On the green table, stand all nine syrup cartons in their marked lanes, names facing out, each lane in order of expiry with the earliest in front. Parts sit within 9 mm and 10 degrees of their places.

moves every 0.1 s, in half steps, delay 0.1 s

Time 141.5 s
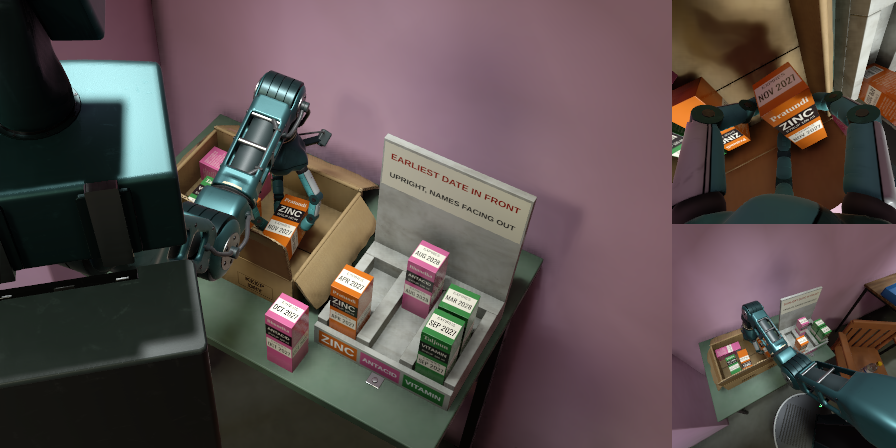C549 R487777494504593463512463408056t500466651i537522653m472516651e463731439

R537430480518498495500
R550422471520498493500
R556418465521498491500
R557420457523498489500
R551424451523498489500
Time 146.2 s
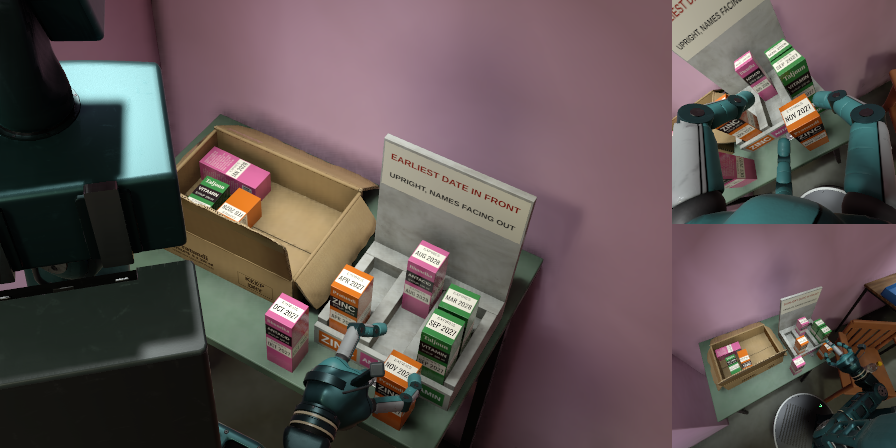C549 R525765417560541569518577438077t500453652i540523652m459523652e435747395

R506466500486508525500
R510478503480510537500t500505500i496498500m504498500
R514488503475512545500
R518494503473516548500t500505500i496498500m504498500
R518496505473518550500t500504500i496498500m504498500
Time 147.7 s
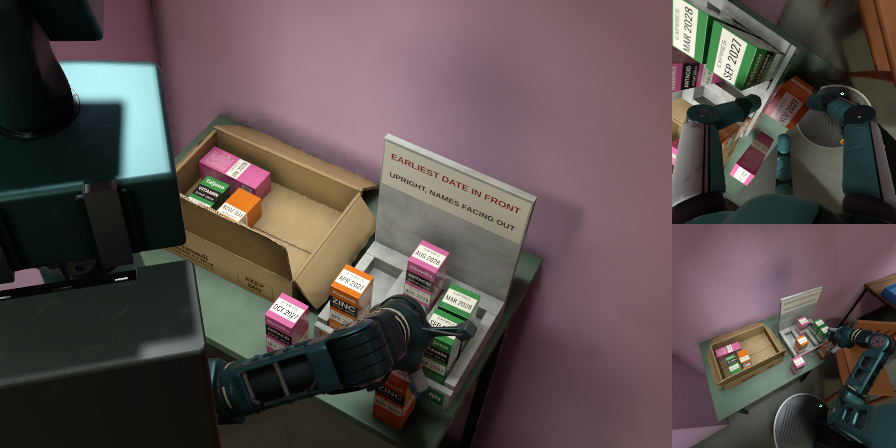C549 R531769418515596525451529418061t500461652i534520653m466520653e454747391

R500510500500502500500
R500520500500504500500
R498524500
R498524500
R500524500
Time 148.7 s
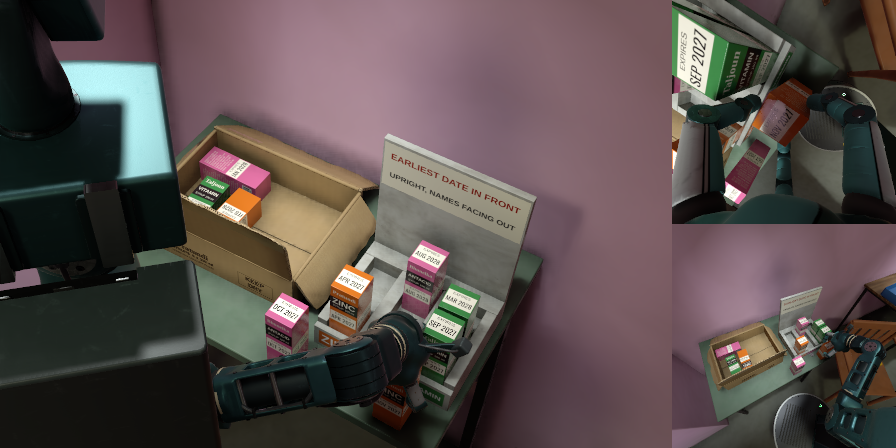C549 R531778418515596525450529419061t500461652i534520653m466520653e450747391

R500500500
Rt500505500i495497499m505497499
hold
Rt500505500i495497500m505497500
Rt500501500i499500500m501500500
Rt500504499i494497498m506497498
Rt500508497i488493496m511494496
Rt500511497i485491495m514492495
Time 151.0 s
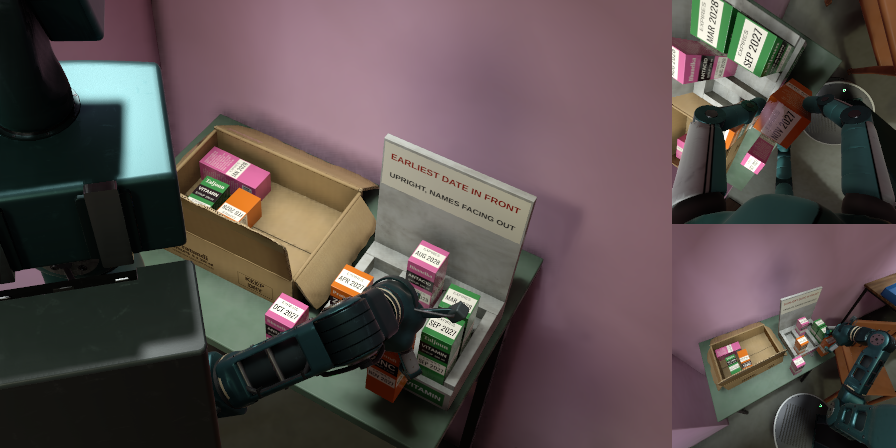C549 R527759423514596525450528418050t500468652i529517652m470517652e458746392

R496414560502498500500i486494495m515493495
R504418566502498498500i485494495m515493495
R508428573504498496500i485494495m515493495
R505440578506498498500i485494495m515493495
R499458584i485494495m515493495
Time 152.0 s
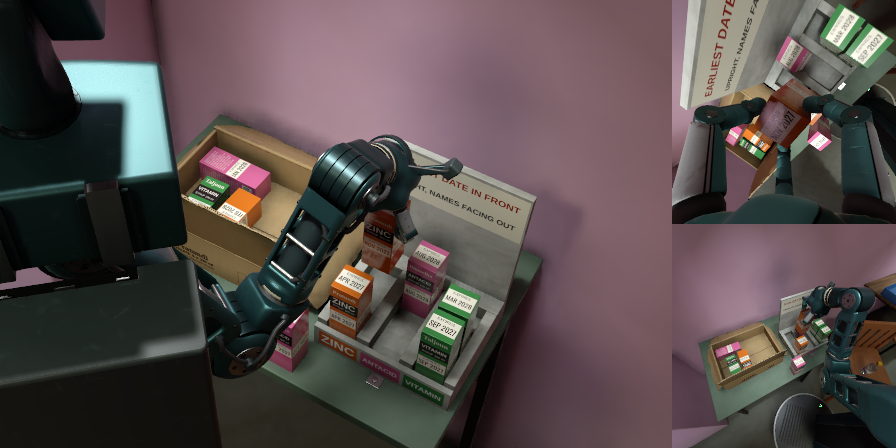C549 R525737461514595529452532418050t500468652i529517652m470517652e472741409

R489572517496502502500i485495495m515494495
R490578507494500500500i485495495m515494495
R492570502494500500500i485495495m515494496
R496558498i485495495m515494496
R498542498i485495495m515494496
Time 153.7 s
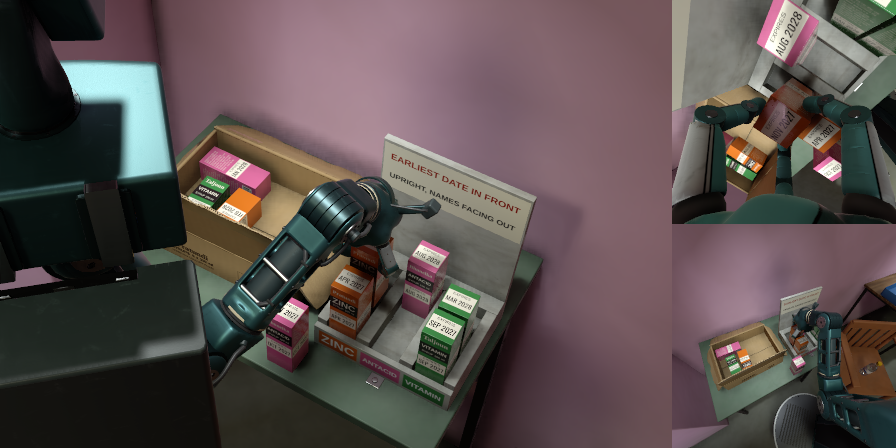C549 R522763463513596523450527417050t500468652i529517652m470517652e459745402

R498518498i484496495m516495495
R496520496i484496495m516495495
R496522494t500506498i484496495m516495495
R498520496i484496495m516495495
R498518498i484496495m517495495
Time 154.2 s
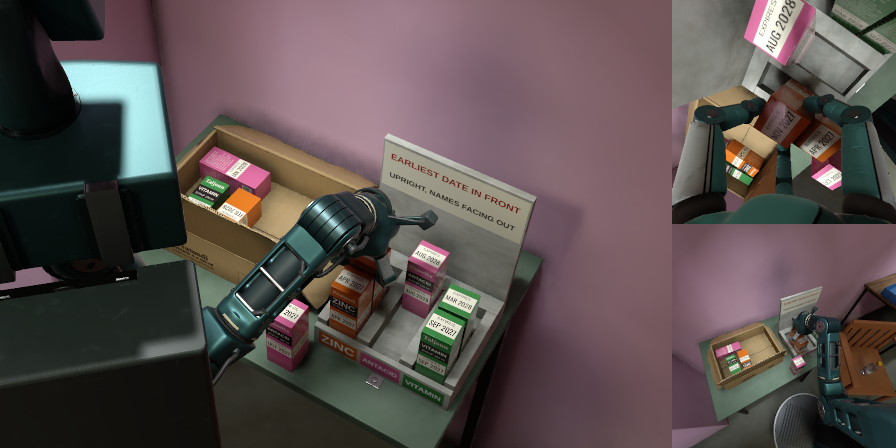C549 R521768462513596523450526417050t500468652i529517652m470517652e456746400

R500512498i484496495m517495495
Ri484496495m517495494
R500500500i484496495m517495494
Ri484496495m517495494
Ri484496495m516495495
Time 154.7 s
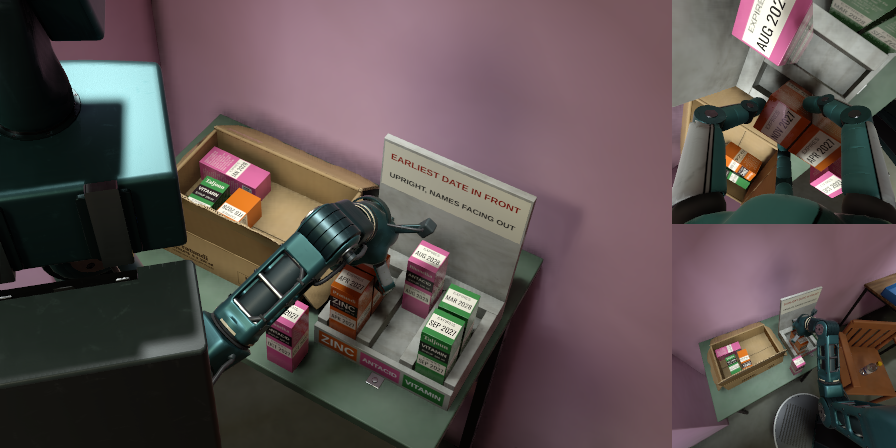C549 R521771462513596523450527417050t500468652i529517652m471517652e455746400

Rt500503499i492498498m508498498
Rt500501500i499500500m500500501
Rt500499500i501500500m499500500
Rt500498500i501501500m499501500
Rt500497500i501501500m499501499
Rt500497500i502501500m498501500
hold
Rm499501500
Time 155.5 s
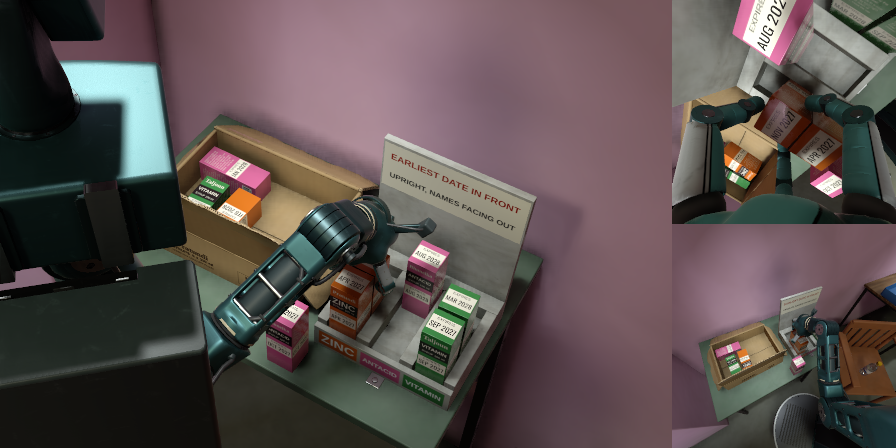C549 R521770462513596523450527417057t500464652i533519653m467519652e455746400

R500492500t500498500
R500476500
R498462502
R494458504498496500500t500499500
R483462515496488500500
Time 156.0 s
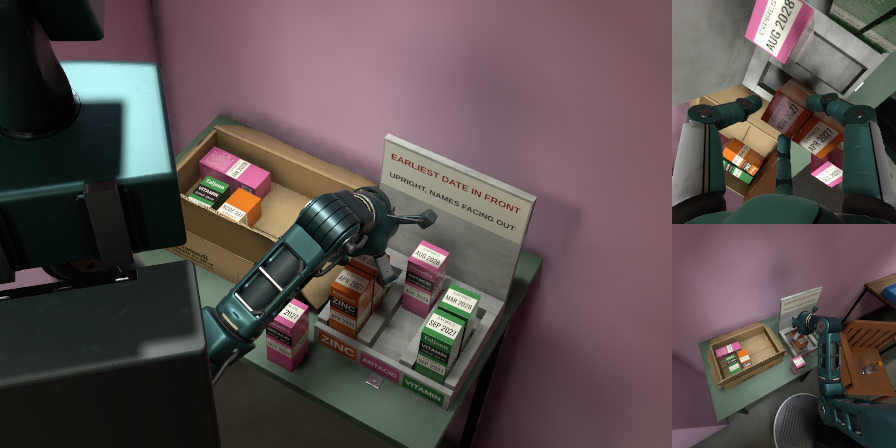C549 R520764462513596523451526417060t500462652i533519653m467519652e458746401

R468468528494476500500
R451480543490462499500t500494500i505503500m495503500
R436492558486450501500t500490500i509505500m491505500
R426502566484444501500
R424510568484440501500
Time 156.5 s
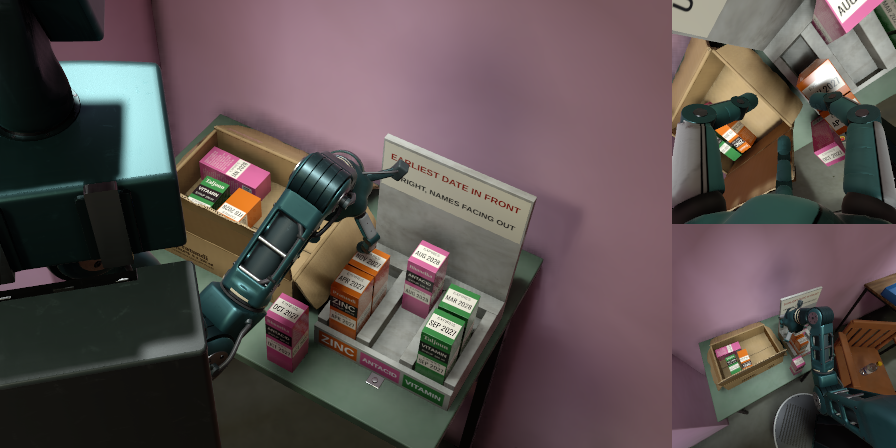C549 R506759475506599516485517403076t500453652i540523653m460523652e462743410

R426518566484438501500
R428522564484436503500
R428526558482438503500
R429528554482438503500
R427530552484438505500
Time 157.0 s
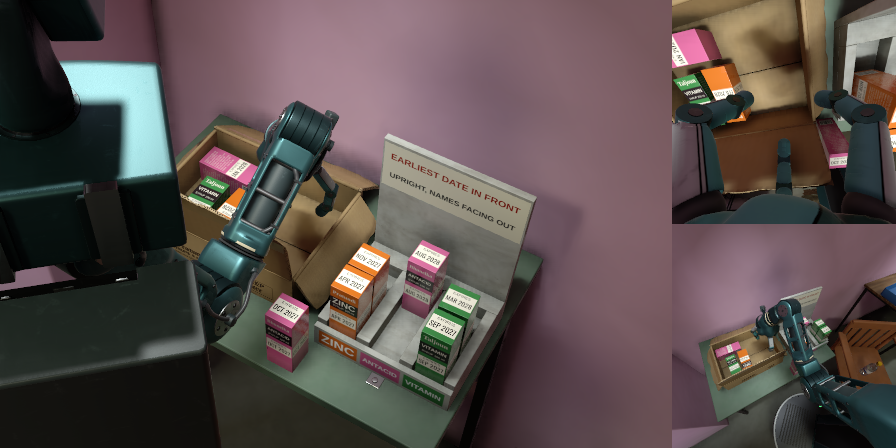C549 R487766491500600500542500409080t500452652i542524653m458524652e464738424

R423530549484438505500
R427534542486442503500
R434538534488448503500
R449542523490460501500
R465544514494474502500
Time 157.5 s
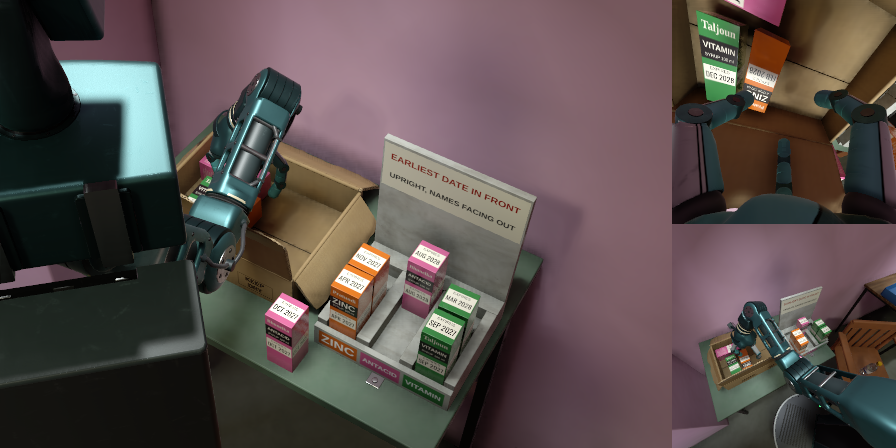C549 R468776501501599486581491442080t500452652i542524653m458524652e460732438

R482542505498486502500
R494532502
R500522500
hold
hold
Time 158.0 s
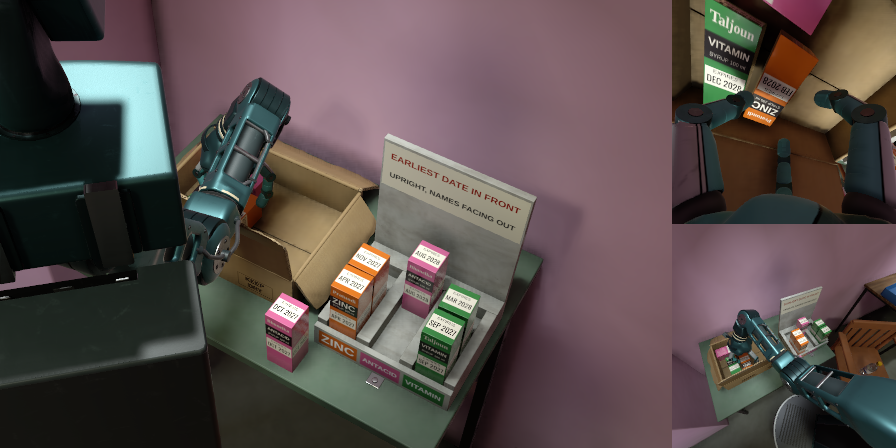C549 R466783501501599485584491447080t500452652i542524653m458524652e459732438

hold
R500508500
R502516500
R502518500
R500516500
R500512500
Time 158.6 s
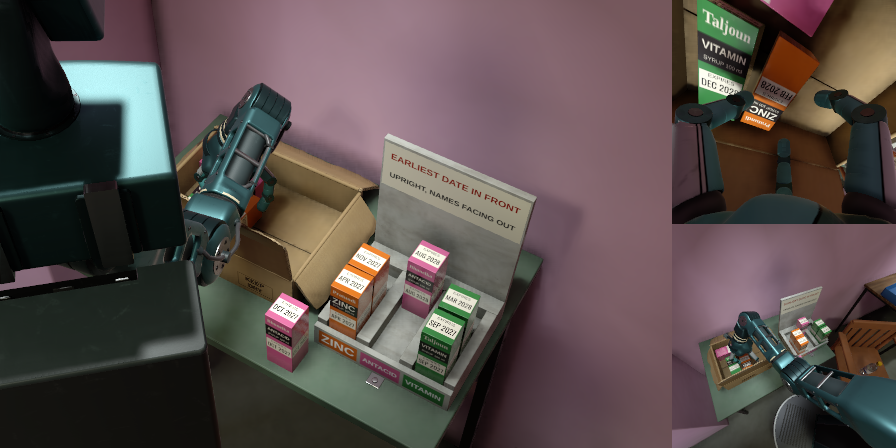C549 R466786501501599485584491447080t500452652i542524653m458524652e459732438

R500508500
R500504500
R502502498
R508502494
R513502491t500500501
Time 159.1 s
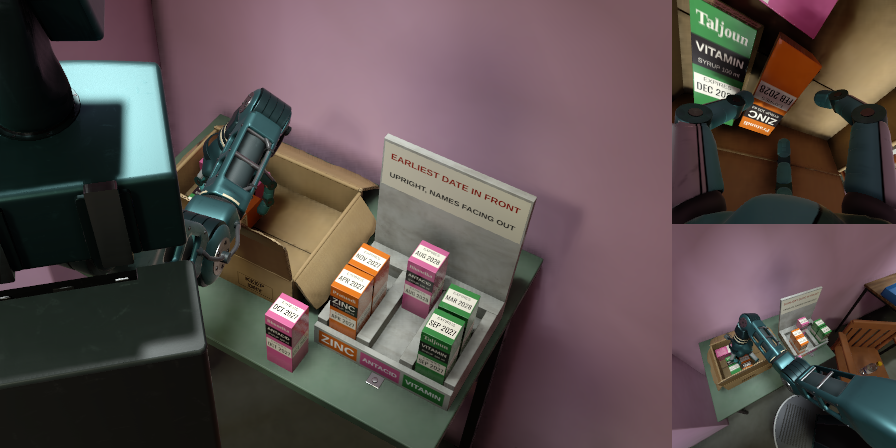C549 R467788501501599485584492447080t500451652i542524653m458524652e460732438

R515502491
R515502491
R515502489
R515502489t500503500
R515502489
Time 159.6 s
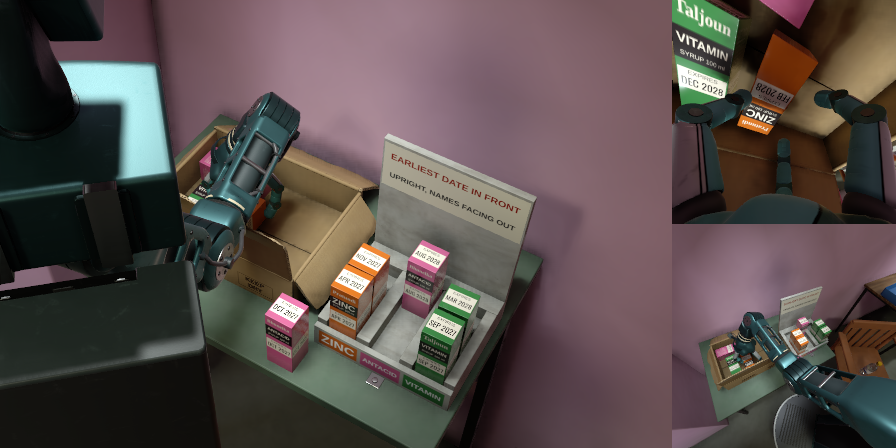C549 R470788499500599486584492447081t500449653i542524653m458524652e461733436

R515502491t500504500
R504496498
R494490504
Rt500503499
Rt500500499
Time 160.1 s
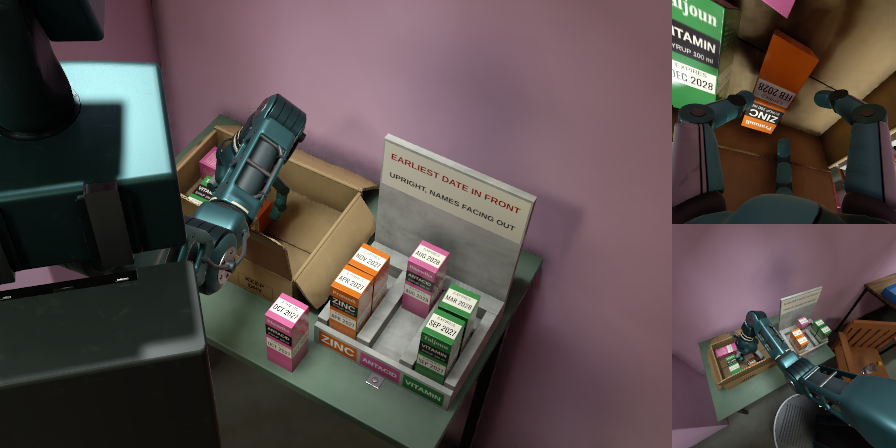C549 R471787498501599485584492447079t500453653i542524653m458524652e461733436

R498498502t500498500
hold
hold
hold
R498502504500492500500
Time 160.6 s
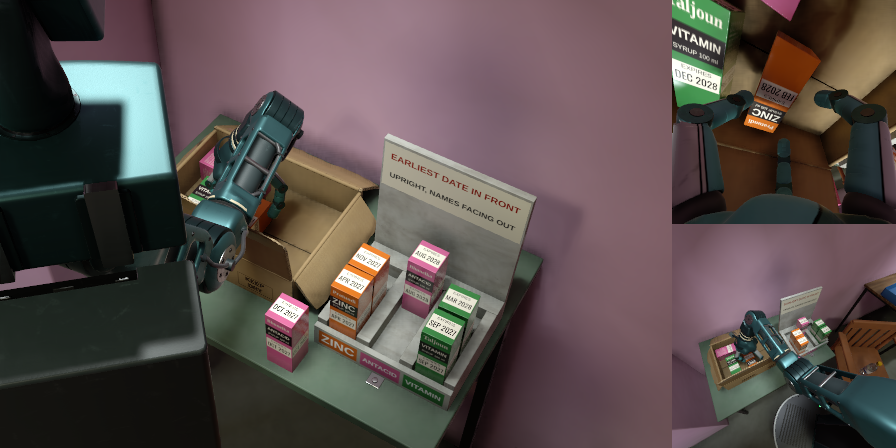C549 R471786498501599485584491447080t500451653i542524653m458524652e461733436

R494506508498486500500
R494514506498490500500
R498522504500496500500
R500524500
R500524500
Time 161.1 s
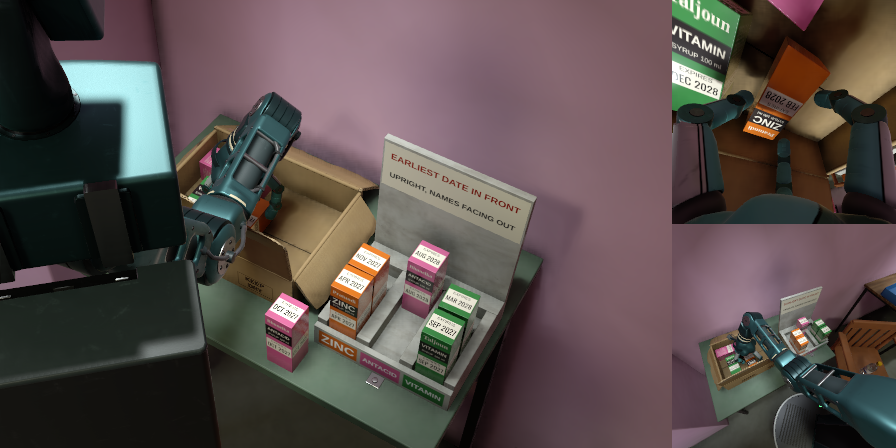C549 R470790499502599485588491453080t500451653i542524653m458524652e461731438

R502522500
R502518500
R500510500
hold
hold
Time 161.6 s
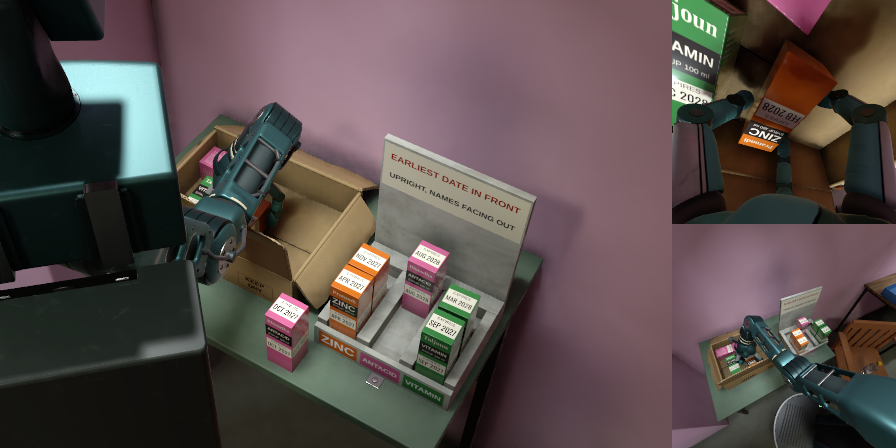C549 R470794499502599485588491453080t500451653i542524653m458524652e461731438

Rt500506500i495497500m505497500
Rt500511500i490494500m510494500
Rt500512500i490494500m510494500
Rt500504500i494496500m506496500
Rt500503499i498499499m502499499
Rt500507497i493496497m507496497
Rt500512496i489493496m512493496
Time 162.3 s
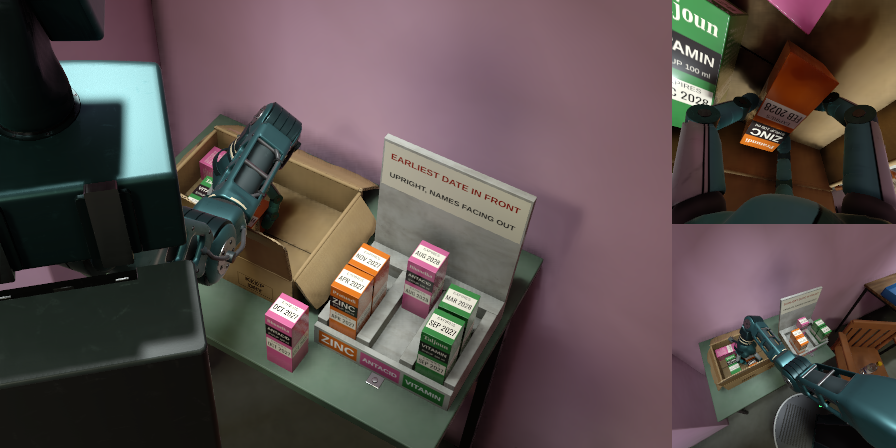C549 R470794499502599485588491453064t500458653i534520653m465520652e461731438

R500500500i490494497m511494497
R500490500t500514497i488493497m512493497
R500472500
R500456500
R500446500
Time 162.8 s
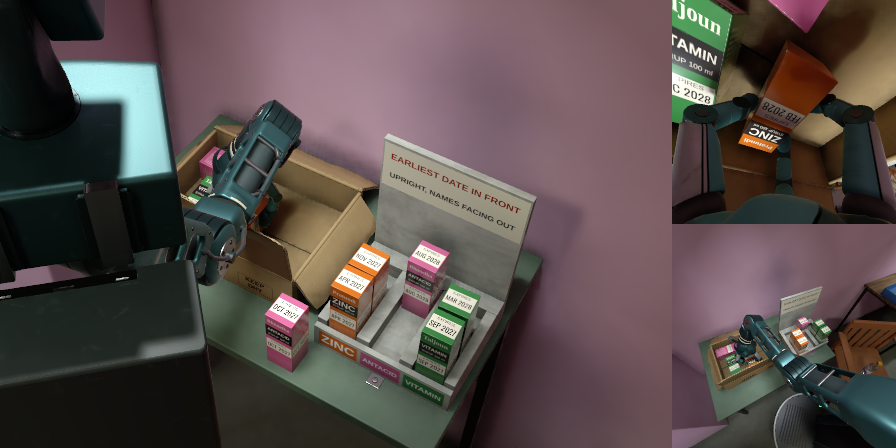C549 R470791499502599485588491453057t500458652i529517651m470517651e461732438

R500448500
R500460500
R500476500
hold
Ri493495498m507495498
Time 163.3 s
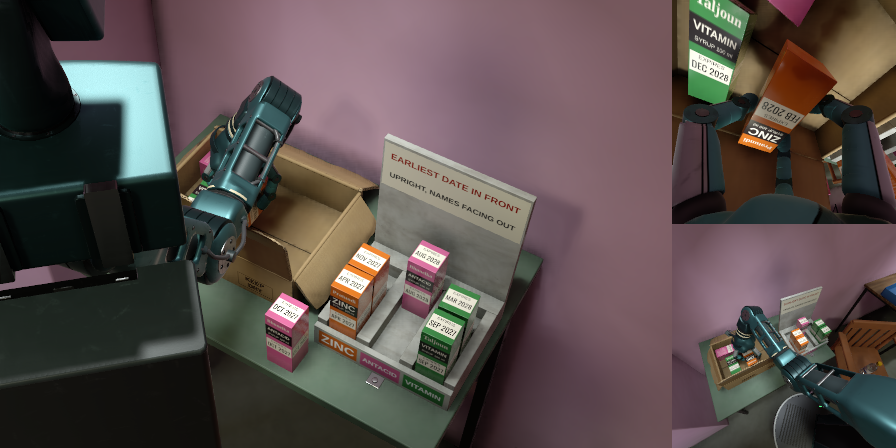C549 R470781499502599485588491453056t500458652i529517651m471517651e461731439

hold
R500498500
R506490498502504504500i493495498m507494498
R516474495501510510500i493494498m507494498
R529456488503516516500i493494498m507494498
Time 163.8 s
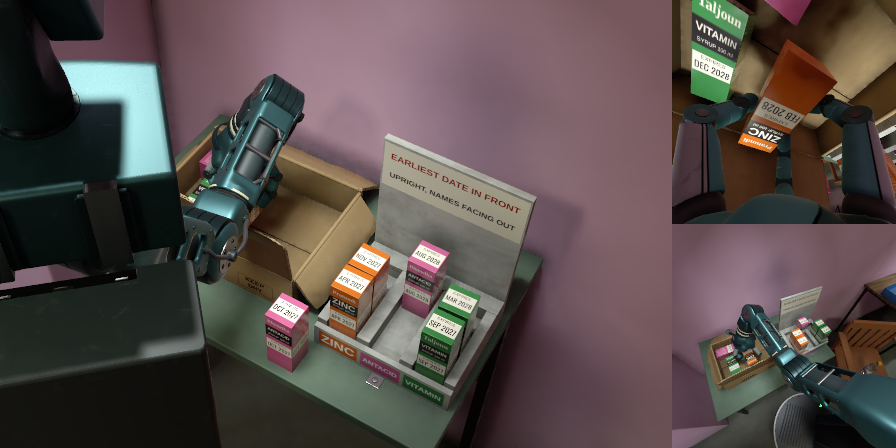C549 R472778499498599485586494450056t500458652i529517651m471517651e463731438

R541438480507524524500i493494498m507494498
R550426469506532530500i493494498m507494498
R553418459508536535500i493494497m507494497
R553416451508538539500i493494497m507494497
R551418445508538541500i493494497m507493497
